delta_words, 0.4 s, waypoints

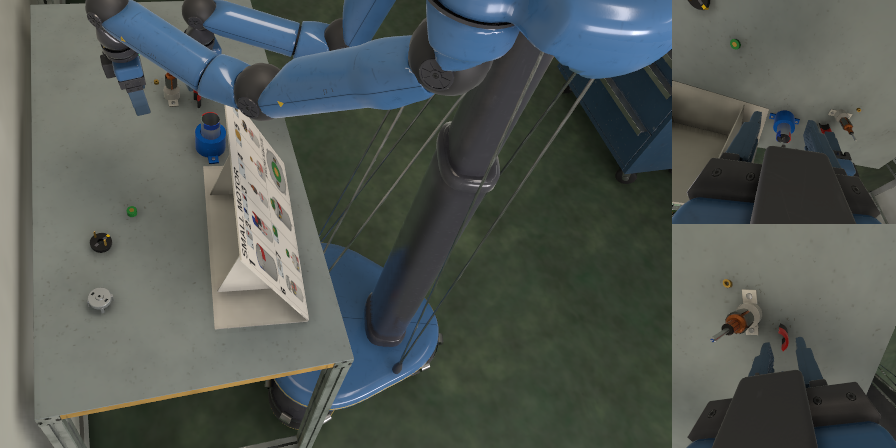R -156 1123 1174, -4 100 8, 88 -1 47, 34. L -249 985 967, 15 99 5, -31 0 95, 62. Base. Camera 1198, 13 81 57, 99 -16 0

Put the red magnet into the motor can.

R right 0 tipaway 0 L left 50 down 40 near 80 tipnear 2 ccw 2 tipleft 6 B500500500
